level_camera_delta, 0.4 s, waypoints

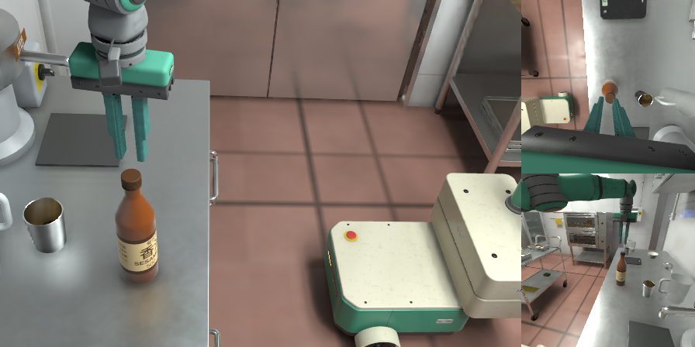R -144 596 660, 1 100 0, -99 1 10, 21. Camera 911, 6 69 72, 100 -8 0

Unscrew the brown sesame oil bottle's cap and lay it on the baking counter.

R499503502500502501500
